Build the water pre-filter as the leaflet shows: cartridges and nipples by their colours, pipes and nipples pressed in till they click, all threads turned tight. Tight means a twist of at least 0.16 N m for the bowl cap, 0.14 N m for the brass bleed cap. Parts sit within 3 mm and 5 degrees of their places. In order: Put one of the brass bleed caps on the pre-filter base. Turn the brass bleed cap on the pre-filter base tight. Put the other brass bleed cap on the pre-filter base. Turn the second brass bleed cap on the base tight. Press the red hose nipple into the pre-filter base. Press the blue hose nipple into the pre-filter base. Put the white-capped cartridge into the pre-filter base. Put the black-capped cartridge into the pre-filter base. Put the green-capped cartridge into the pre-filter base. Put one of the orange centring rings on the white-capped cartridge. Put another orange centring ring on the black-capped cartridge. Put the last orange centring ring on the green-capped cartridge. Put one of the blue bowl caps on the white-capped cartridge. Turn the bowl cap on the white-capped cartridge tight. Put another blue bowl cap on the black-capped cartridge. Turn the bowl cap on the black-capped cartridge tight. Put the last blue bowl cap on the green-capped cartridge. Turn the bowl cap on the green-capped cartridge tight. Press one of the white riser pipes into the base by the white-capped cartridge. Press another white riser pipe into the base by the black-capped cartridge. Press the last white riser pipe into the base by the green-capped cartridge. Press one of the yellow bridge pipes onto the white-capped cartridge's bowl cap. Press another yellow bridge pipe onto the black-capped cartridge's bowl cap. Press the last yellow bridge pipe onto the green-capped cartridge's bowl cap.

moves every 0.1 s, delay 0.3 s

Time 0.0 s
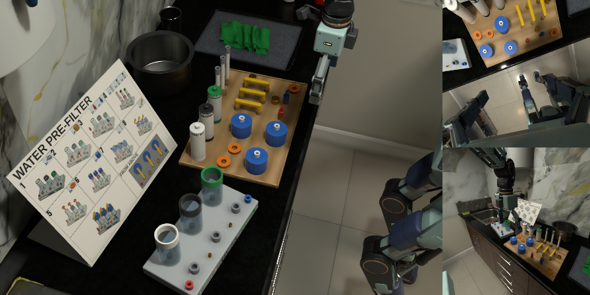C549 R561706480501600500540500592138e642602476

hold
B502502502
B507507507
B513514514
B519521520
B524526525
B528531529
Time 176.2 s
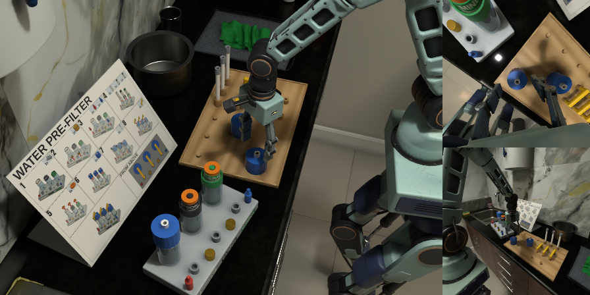C549 R523746464500600499439501579076e579610449

R500500500
R500506500
R500513501501500501500
R500521501
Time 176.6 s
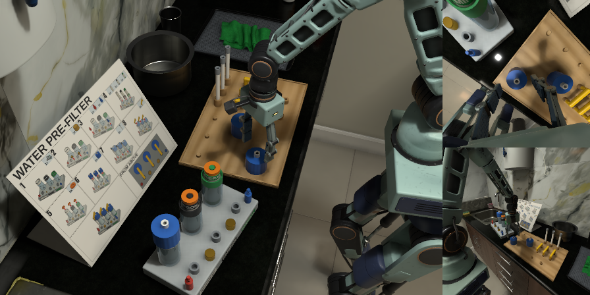C549 R523746464500600500440501580076e579610449

R500526500500500500500
R499525500
R499519500
R500510500
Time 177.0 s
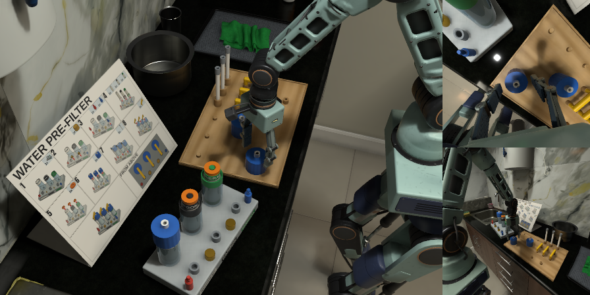C549 R523754465500600500440500580076e573613449

hold
R500500500
R500500500500500500460
R500500500500500500460
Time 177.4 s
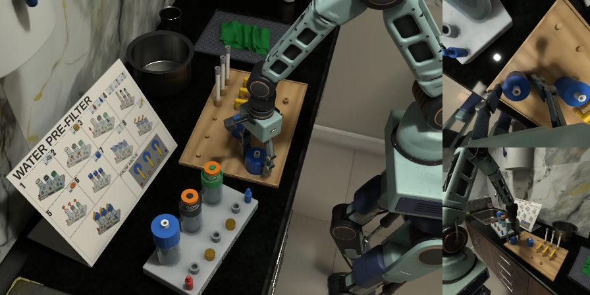C549 R523760465500600500440500580076e569616450

R500500500500500500460
R500500500500500500460
R500500500500500500490
R500500500500500500490
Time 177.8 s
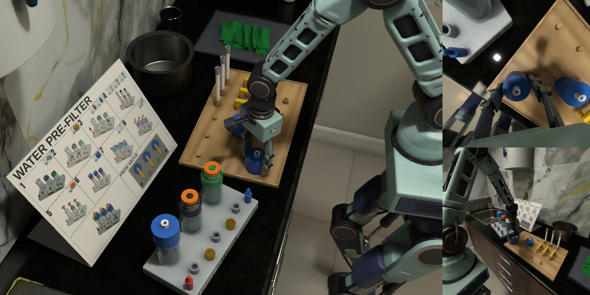C549 R523760465500600500440500580059e569616450

R500500500500500500490
hold
hold
hold
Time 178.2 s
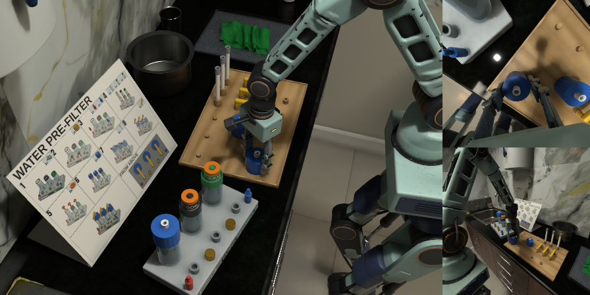C549 R523760465500600500440500580058e569616450

hold
R500494500
R500485500
R499472499500498500500
R498460497500495500500
R495449493500488500500
R491444488500480500500
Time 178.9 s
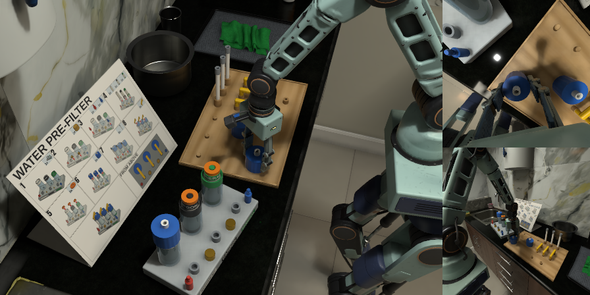C549 R523755465500600500439500579058e574613450

R486449482500468499500
R481457476501459499500
R478471474501455499500
R478481473500453500500
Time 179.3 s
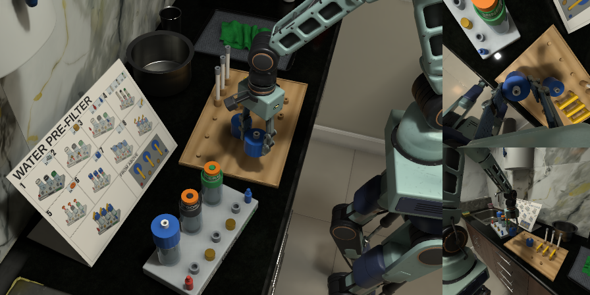C549 R520732461499600500422499562058e588606450

R478488473499453500500
R478490474500454500500
R478490474500453500500e486506495
R479491473500453500500
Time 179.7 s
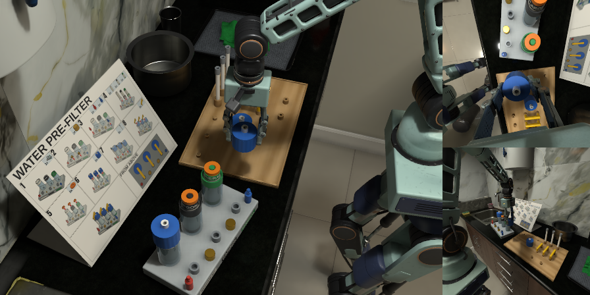C549 R511720449499600500400499498058e587607449

R479491473500454500500
R479490474500454500500
R479490474499453500500
R479491474500454500500
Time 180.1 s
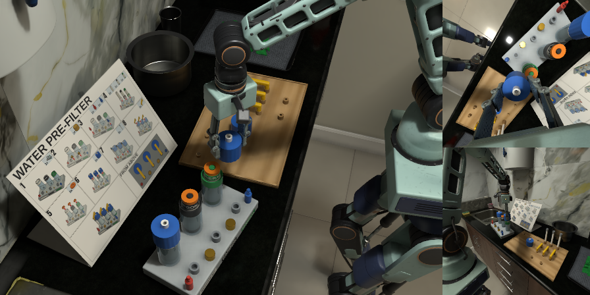C549 R502716437500600500426500433058e580610447

R478493473500455500500
R478497473500458500500
R478509474499470500500e475518500
R480520476499482500500e473521503
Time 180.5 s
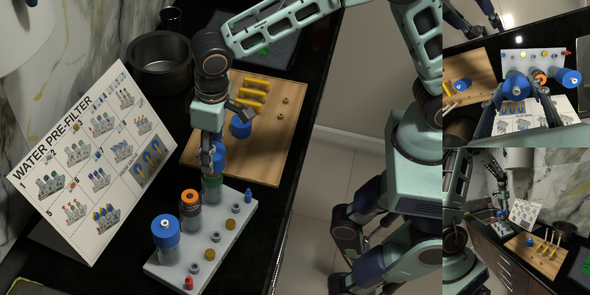C549 R492712426501600500488500401058e571615447

R485520483500492501500e480516502
R492513490
R497506496499500501500
R499502499
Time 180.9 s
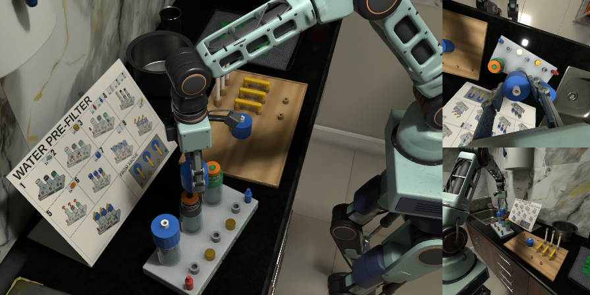C549 R483717415502600500528500404058e560623447

hold
hold
R501504499
R501510500
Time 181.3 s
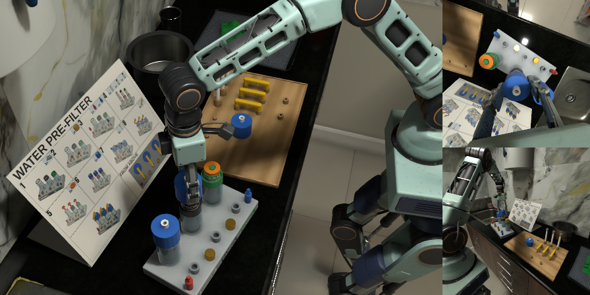C549 R482719413501600499528499404058e559624447

R500516500e495505503
R500518500e493507507
R500515500e494506505
R500510500
